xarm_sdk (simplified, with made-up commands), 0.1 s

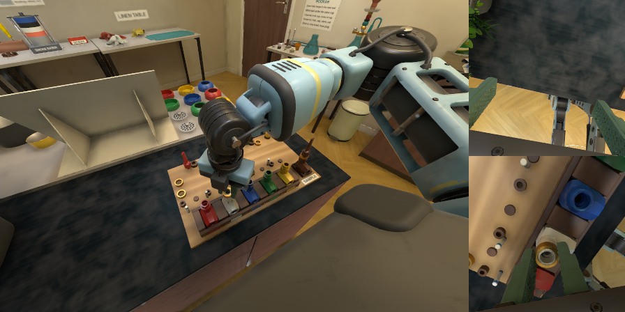R 411 -122 99, 0 0 -100, -77 -64 0, 25. L 437 272 261, 0 0 -100, 0 -100 0, 110. Base. Head -29 48. Camera 222 -38 464, 59 -32 -74, -48 -88 0
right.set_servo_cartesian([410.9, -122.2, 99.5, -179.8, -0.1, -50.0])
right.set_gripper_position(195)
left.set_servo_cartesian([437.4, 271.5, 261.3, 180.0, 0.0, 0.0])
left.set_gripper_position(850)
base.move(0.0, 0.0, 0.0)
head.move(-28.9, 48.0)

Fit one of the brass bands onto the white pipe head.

right.set_servo_cartesian([410.9, -122.2, 98.3, -179.8, -0.1, -50.0])
right.set_gripper_position(280)
left.set_servo_cartesian([437.6, 271.5, 261.5, 180.0, 0.0, 0.0])
